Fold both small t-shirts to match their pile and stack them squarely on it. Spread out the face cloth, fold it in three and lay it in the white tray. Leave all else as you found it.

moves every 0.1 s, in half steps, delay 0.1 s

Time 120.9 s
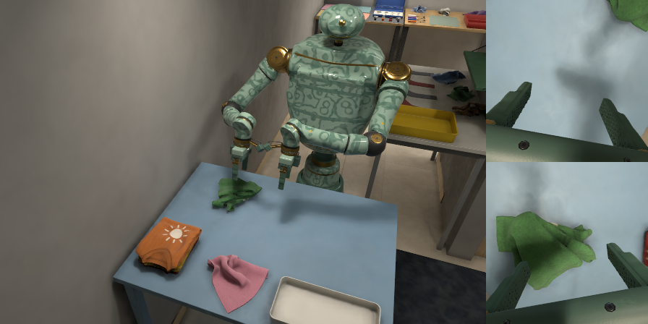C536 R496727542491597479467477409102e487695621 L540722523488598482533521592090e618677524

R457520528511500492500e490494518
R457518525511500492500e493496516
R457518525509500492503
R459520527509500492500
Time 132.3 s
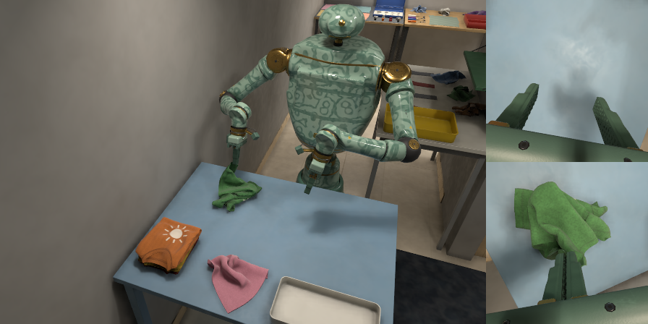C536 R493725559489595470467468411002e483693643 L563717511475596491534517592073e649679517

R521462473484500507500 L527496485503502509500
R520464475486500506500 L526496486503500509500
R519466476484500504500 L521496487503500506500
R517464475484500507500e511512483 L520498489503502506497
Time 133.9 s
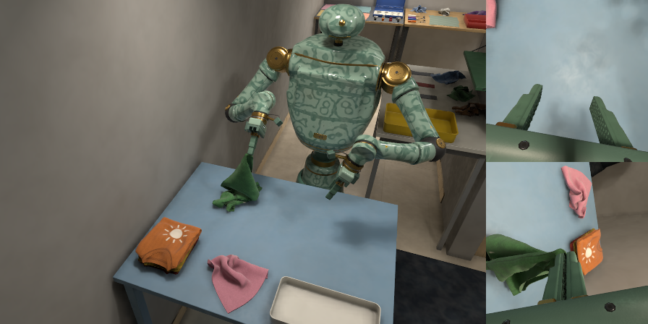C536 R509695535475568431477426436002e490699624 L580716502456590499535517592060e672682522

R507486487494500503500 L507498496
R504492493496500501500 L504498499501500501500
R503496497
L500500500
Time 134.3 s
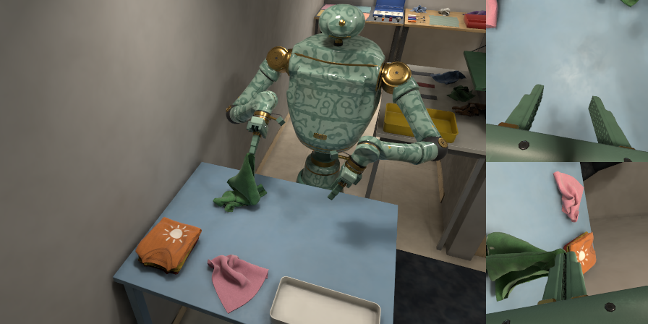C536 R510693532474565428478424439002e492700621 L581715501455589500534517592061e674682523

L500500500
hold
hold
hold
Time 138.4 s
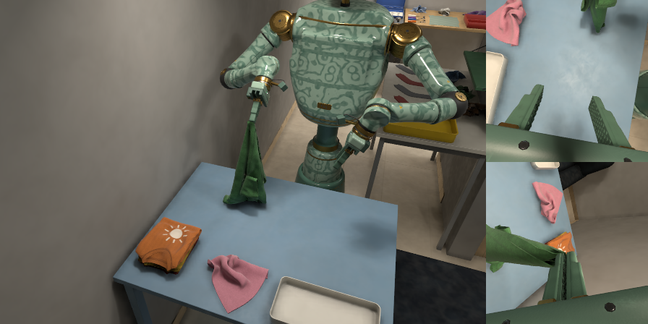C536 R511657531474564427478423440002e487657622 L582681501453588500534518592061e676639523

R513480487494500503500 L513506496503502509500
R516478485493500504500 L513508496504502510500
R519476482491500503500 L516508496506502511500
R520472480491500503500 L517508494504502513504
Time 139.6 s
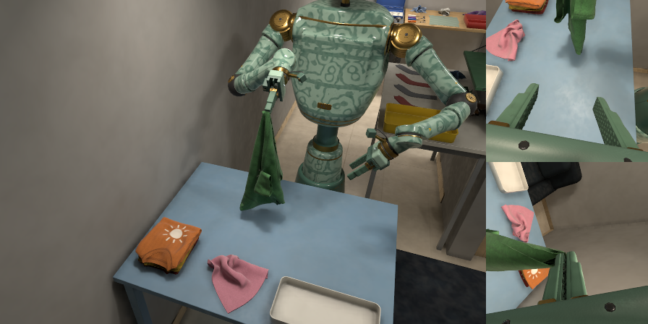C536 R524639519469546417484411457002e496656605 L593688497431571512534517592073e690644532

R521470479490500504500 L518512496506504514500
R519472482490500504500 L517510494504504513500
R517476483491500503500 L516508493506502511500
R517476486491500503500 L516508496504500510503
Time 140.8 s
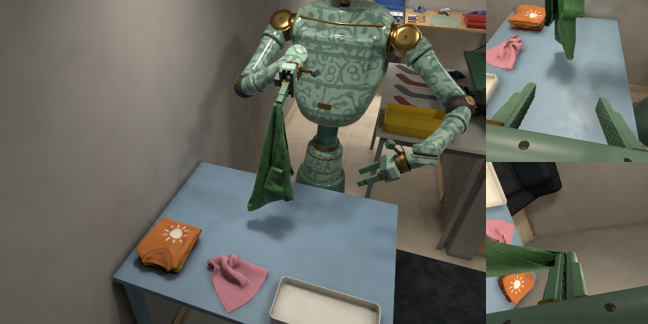C536 R532629511467534412487406468002e503653595 L600691494420557519534517592080e692648537

hold
hold
hold
hold
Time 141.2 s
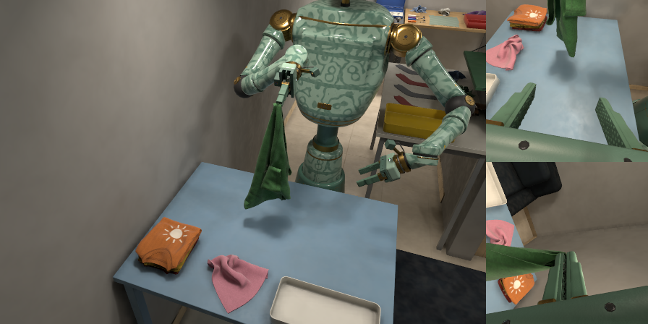C536 R532629511467535412487406468002e503653595 L600692494420557519534517592080e692648537

hold
hold
hold
hold
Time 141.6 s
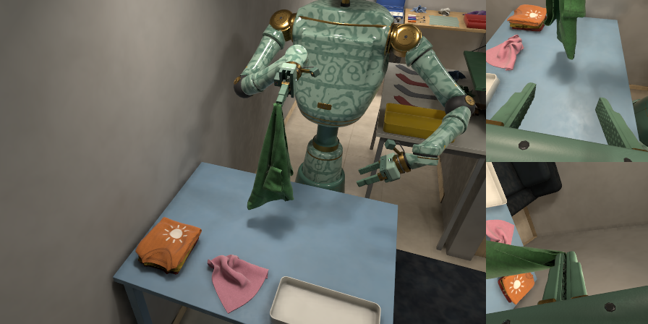C536 R532629511467535412487406468002e503653595 L600692494420557519534517592080e692648537

hold
hold
hold
hold
hold
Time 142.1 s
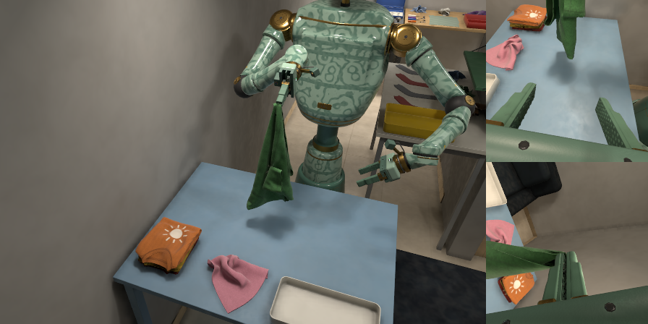C536 R532629511467535412487406468002e503653595 L600692494420557519534517592080e692648537

hold
hold
hold
hold
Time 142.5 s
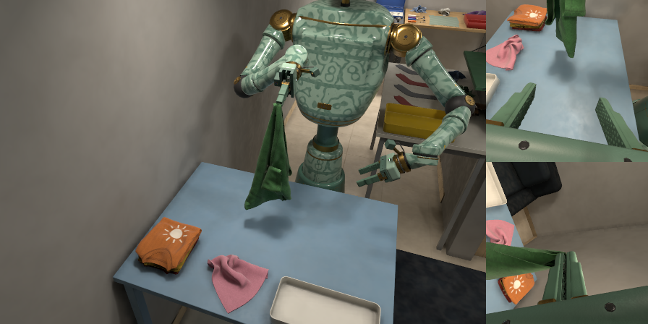C536 R532629511467535412487406468002e503653595 L600692494420557519534517592080e692648537

hold
hold
hold
hold
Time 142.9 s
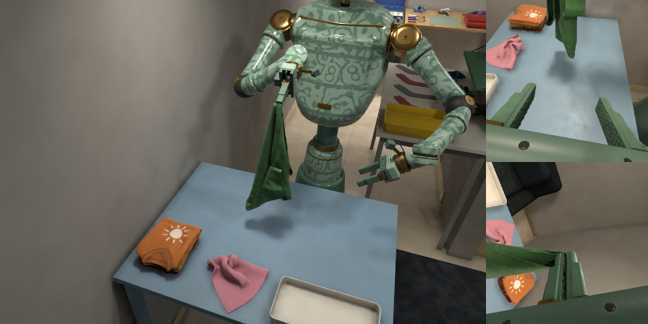C536 R532629511467535412487406468002e503653595 L600692494420557519534517592080e692648537

hold
hold
hold
hold
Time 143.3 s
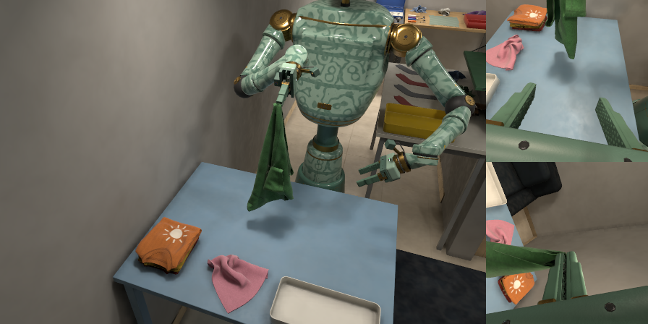C536 R532629511467535412487406468002e503653595 L600692494420557519534517592080e692648537

hold
R500498500500498500500
R500498500500496500500 L497500503501500501500
R499498501501494501500 L493500504
R499500501501492501500 L493500504503500500497
R501500501501488501500 L491500506
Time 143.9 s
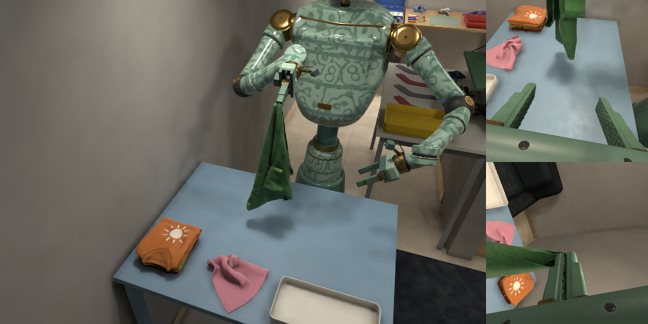C536 R532629511470535411489406467002e501652596 L599692494419556519534517593080e692649537

R501500501503484500500 L489502508503502503497
R499498501503482500500 L484502510
R499498501503482500500 L483502508503500503500
R499498501503480500500 L482502510506500503500
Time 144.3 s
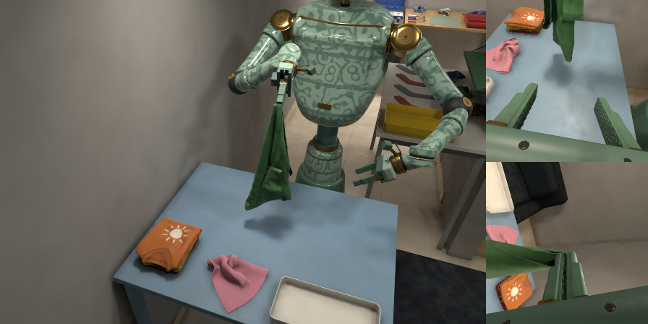C536 R532629511480536409493407464002e496650598 L597692496419555521534515593075e690650537

R500498500503476500500 L483504511506500503495
R500498500503474500500 L480504511506500503500
R499500501503474500500 L479504513506500503497
R499498501504474501500 L477504514506500503500
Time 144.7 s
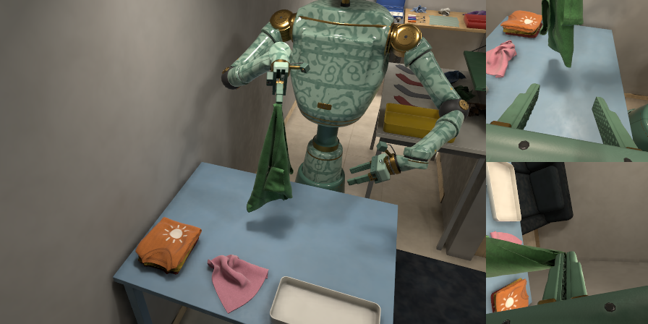C536 R532629511495539408500408461002e489646603 L592693498418552523534512593070e688652537

R500498503504472501500 L477504514506500503500
R501498501503472500500 L476504513504500504500
R500500500503472500500 L476504513504500504495
R499500501504470501500 L477506514506500503500
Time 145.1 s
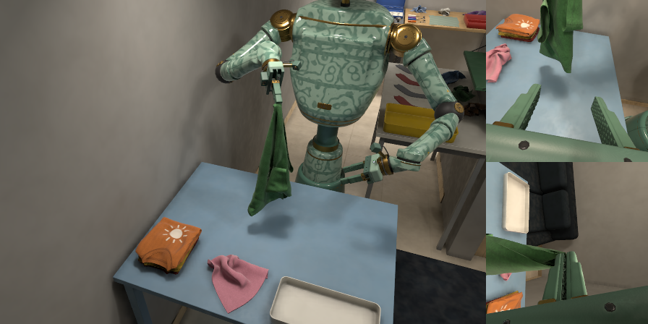C536 R532629511514541410509409460002e483642608 L587694500416549525534509594067e684654537

R500498503504470501500 L477506514506500503497
R500498503506472500500 L477504514506502503500
R500498500504472499500 L477504514506502503500
R500498500503472500500 L476504513504500504500
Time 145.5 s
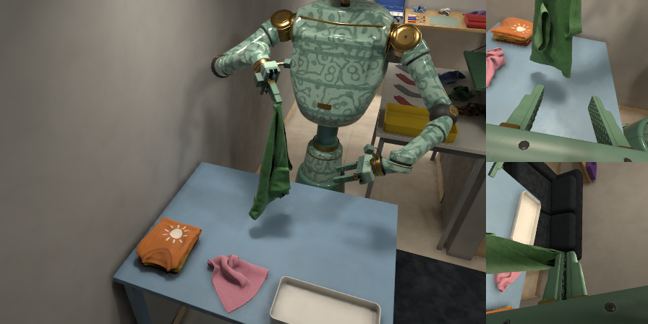C536 R532629511532545417519411459002e479637611 L582696503416546528534506594059e681657537

R500498500504474501500 L479504513504500504495
R501498501504476501500 L480504511506500503500
R501500501503476500500 L482504510506500503500
R501498501503478500500 L482502510506500503500
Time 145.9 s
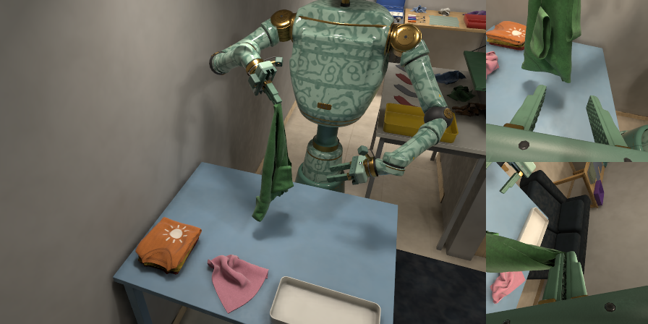C536 R532629511548548426527412461002e478634611 L577697506414542530535503594054e677659538

R501498501503480500500 L484502510504500501497
R500500500503482500500 L486502508503500503500
R499500501501486501500 L487502507
R500498503501488501500 L490502507501500501500
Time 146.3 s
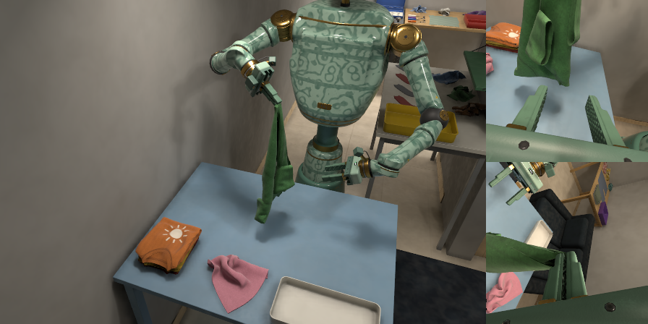C536 R532629511560549437534413464002e479633608 L573697508413539532535501594051e673661538

R501498501503490500500 L491500506501500501500
R501498501501492499500 L496500504501500501500e497496497
R500500500500496500500 L497500503
hold
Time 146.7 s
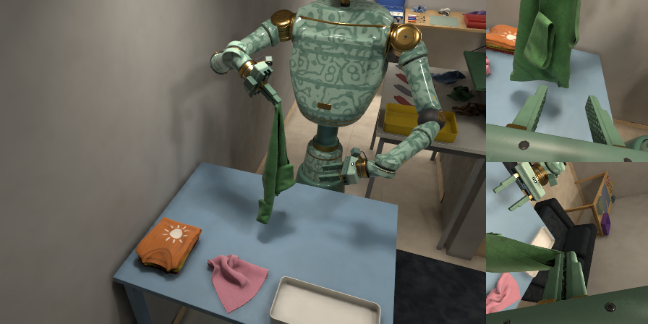C536 R532629511564550441536413466002e479632607 L571698509413538532535500594051e672661538

hold
hold
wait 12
L494498503501500501497
L486496506
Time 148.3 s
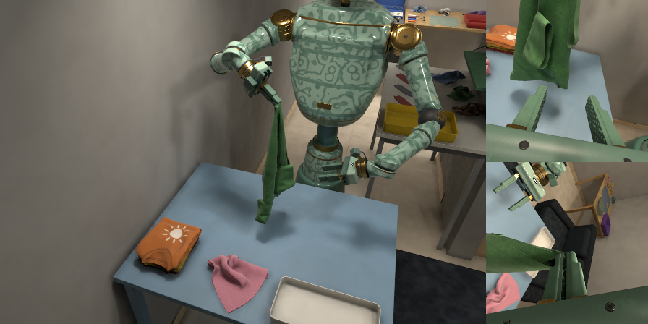C536 R532629511564550442537413466002e479632607 L571698509413538532535500594051e672661538

L477492508500500500496
L469488514501500501491
L463488517
L457486517500500503496
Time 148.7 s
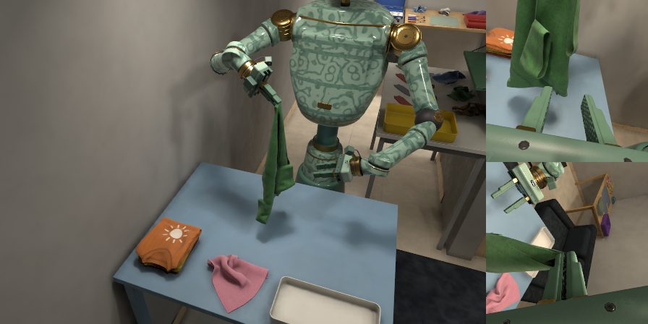C536 R532629511564550441537413466002e479632607 L564696512413536533535499594039e668662538

L457486517500500503500
L457488517
L463492517
L467494515501500501500
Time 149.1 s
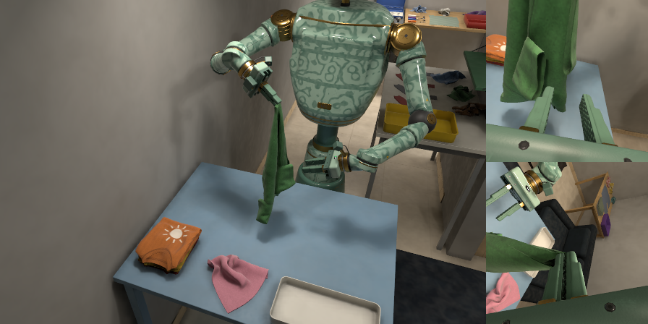C536 R532629511564550442537413466002e479632607 L555694515412535533535500594035e664663537

L472496511
L476500510
L477502508
L476500510
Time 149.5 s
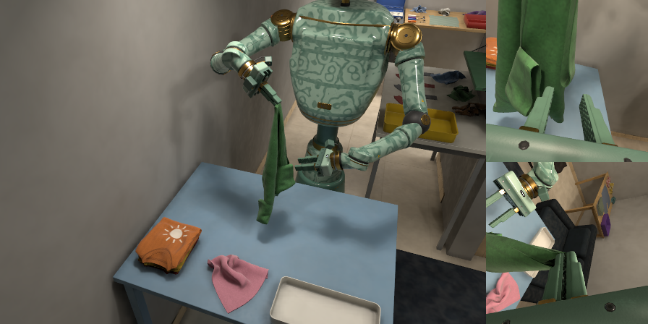C536 R532629511564550442537413466002e479632607 L549693517412534533535499594035e659663537

L479500510
L479502510
L480504508
L483502508
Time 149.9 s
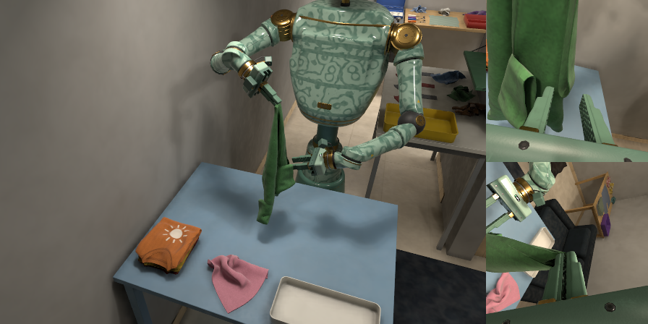C536 R532629511564550441537413466002e479632607 L544694519412534533535499594035e655664538

L484500507
L489502506
L493502504
L496500501
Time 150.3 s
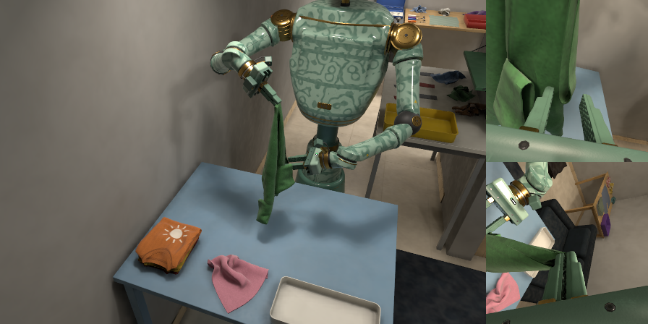C536 R532629511564550441537413466002e479632607 L541694520412534533535499594035e651664538

L499498501
hold
hold
hold
hold
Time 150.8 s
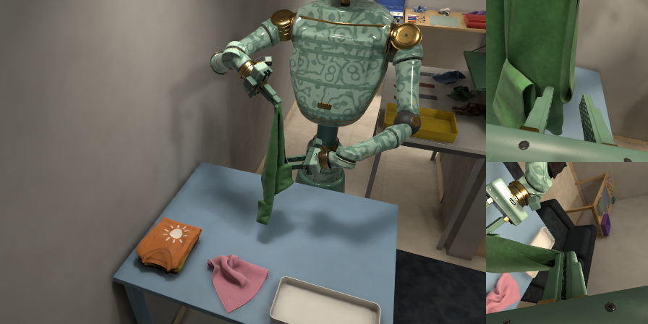C536 R532629511564550441537413466002e479632607 L540694520412534533535499594035e651664538

hold
hold
hold
hold
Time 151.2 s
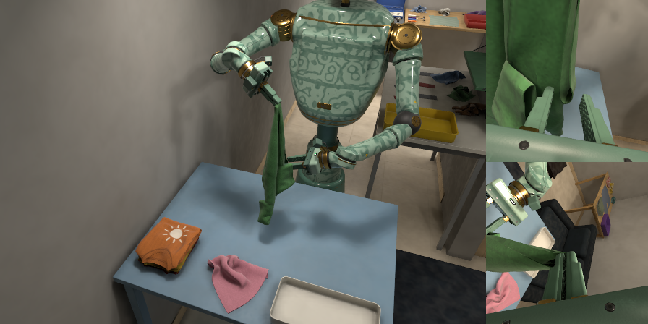C536 R532629511564550442537413466002e479632607 L540694520412534533535499594035e651664538

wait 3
L501500504
L501500507
L503502509
L503502509e509500497
L500502506
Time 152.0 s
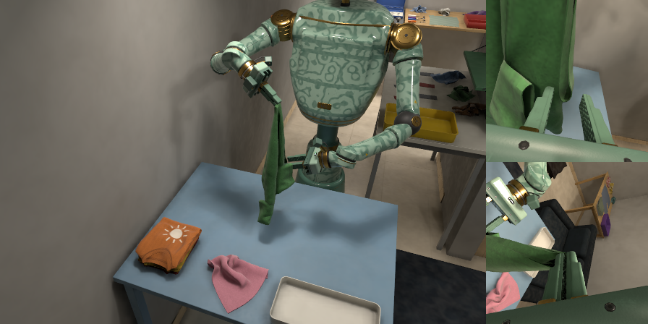C536 R532629511564550442537413466002e479632607 L541695521412535533535499594035e652665539

L496502504
L493500504
L490500507
L489500506
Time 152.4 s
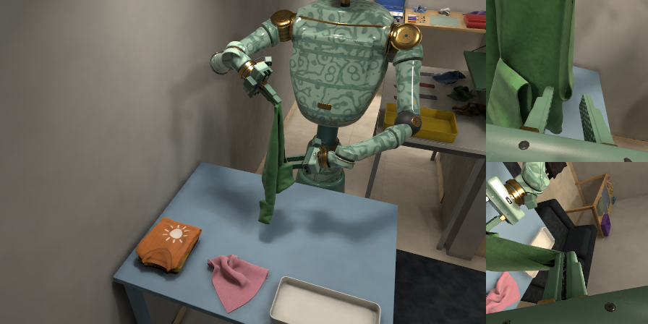C536 R532629511564550442537413466002e479632607 L540695522412534533535499594035e651665538

L490502504
L493502504
L496500504
hold
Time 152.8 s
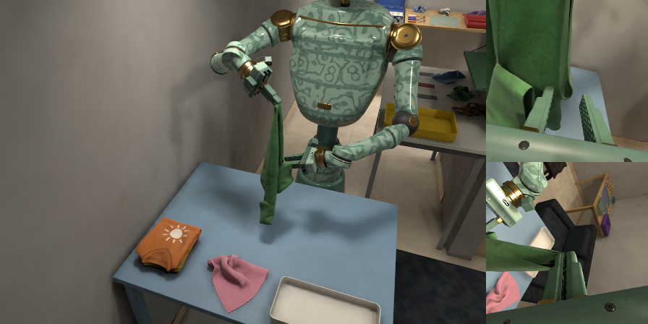C536 R531629511564550442537413466002e479632607 L537696523412534533535499594035e649665539

hold
hold
hold
hold
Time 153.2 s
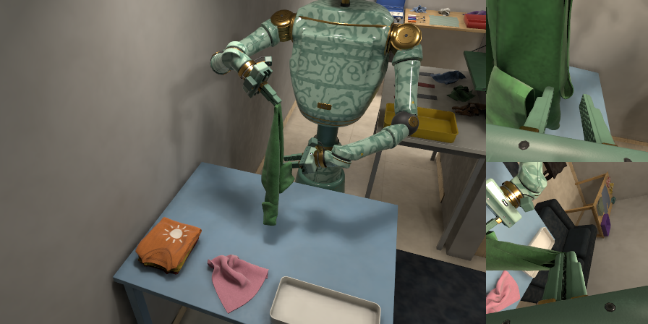C536 R532629511564550442537413466002e479632607 L537696523412534533535499594035e649665539

hold
hold
hold
hold
hold
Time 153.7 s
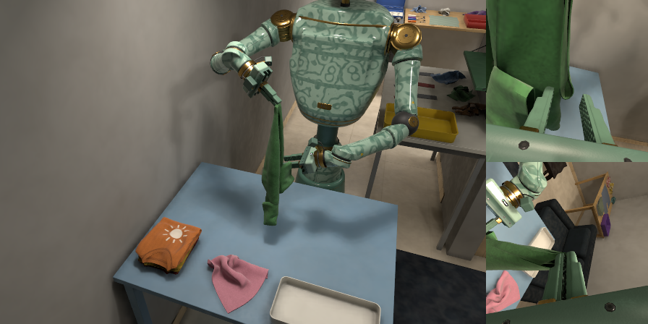C536 R532629511564550442537413466002e479632607 L537696523412534533535499594035e649665539

hold
hold
hold
hold
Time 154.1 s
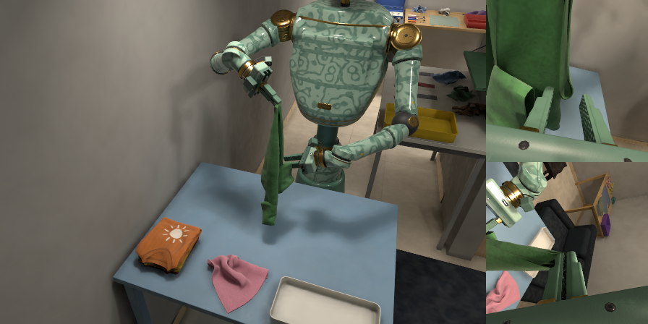C536 R532629511564550442537413466002e479632607 L537696523412534533535499594035e649665539

hold
hold
hold
hold
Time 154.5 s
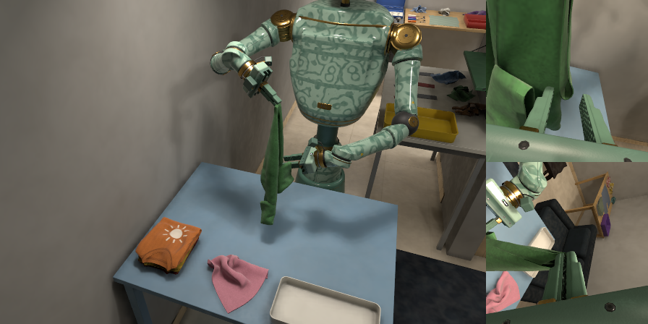C536 R532629511564550442537413466002e479632607 L537696523412534533535499594035e649665539

hold
L503498500
L504498499499502501497
L509498497499502501497
L513496496501504501500
L516494496501506501500
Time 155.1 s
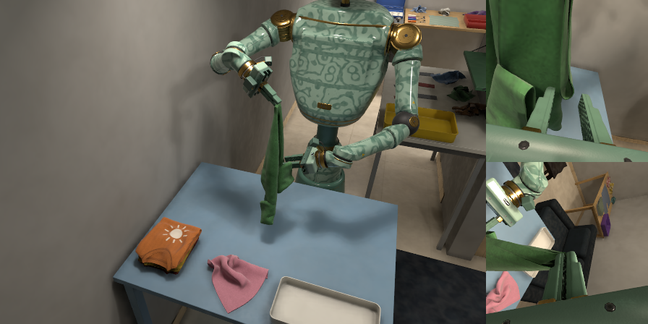C536 R531629511564550442537413466002e479632607 L539695523412534534536500593032e650665539

L518494493500508500500
L521494493501508501500
L521494493501508501500
L520494494501508501500
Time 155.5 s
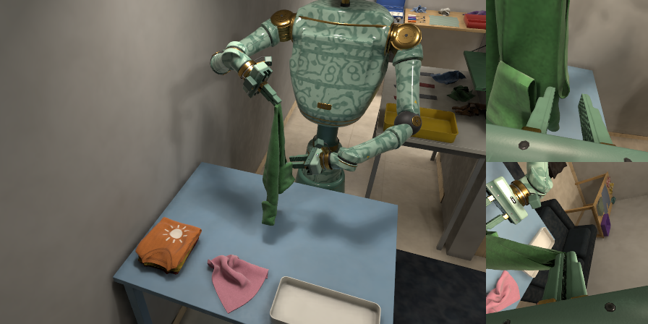C536 R532629511564550442537413466002e479632607 L543694521414533539541499591032e651664538

L520494494500508503500
L520494494500508503500
L520494494501508501500
L517496494500508500500
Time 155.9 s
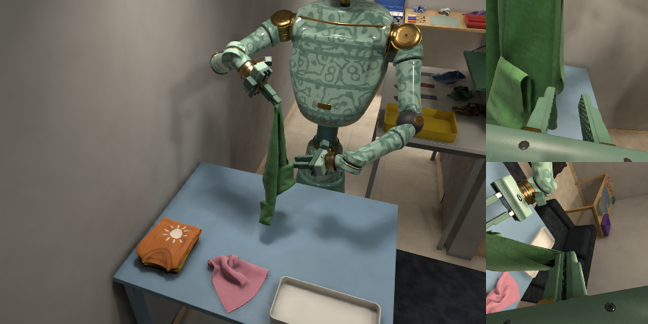C536 R532629511564550442537413466002e479632607 L547693520416531545547500588032e652663536

L513496496500506500497
L509496497
L507498499500502500500
hold
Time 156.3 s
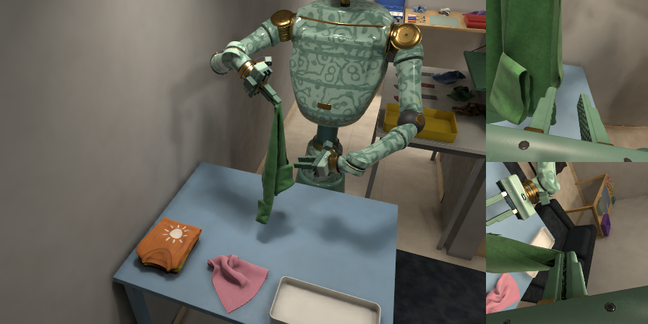C536 R532629511564550442537413466002e479632607 L550692519418531547550500587029e653662535

hold
hold
hold
hold
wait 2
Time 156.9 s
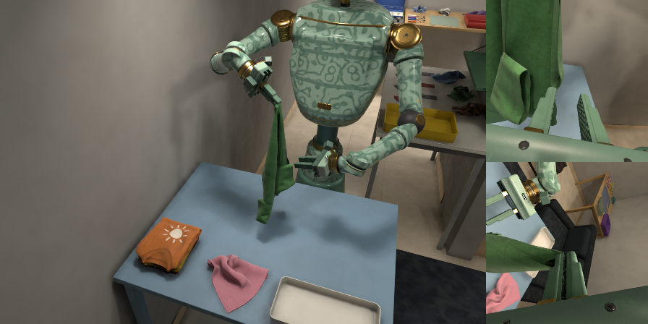C536 R532629511564550442537413466002e479632607 L550692519418531548550500586029e653662535

hold
hold
hold
hold
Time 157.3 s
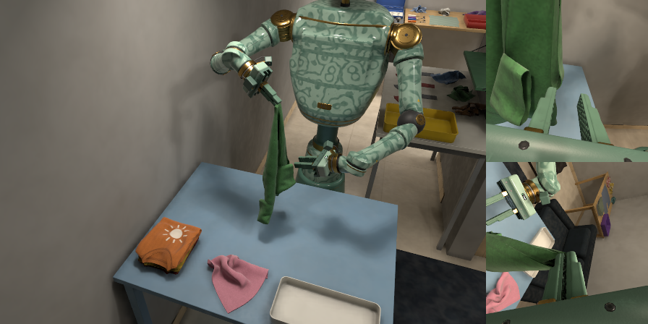C536 R532629511564550442537413466002e479632607 L550692519418531548550500586029e653662535

hold
hold
hold
hold
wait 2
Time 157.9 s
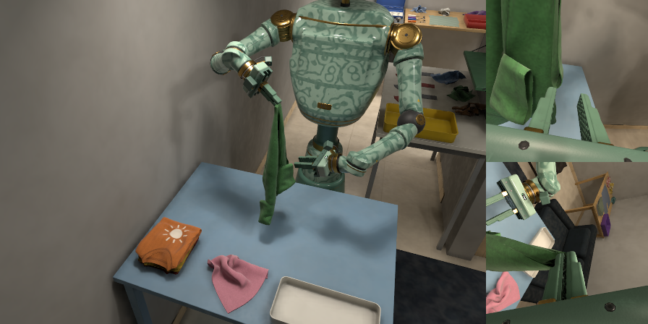C536 R532629511564550442537413466002e479632607 L550692519418531548550500586029e653662535

hold
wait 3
L499498504
L497498506
L494500508
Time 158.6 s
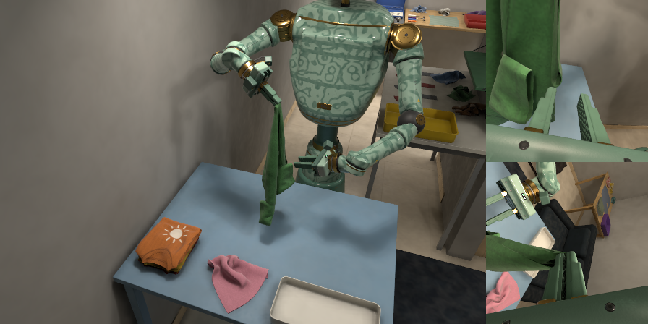C536 R532629511564550442537413466002e479632607 L550692519418531548550500586029e653662535

L490500510
L490498510
L490498510
L491500508
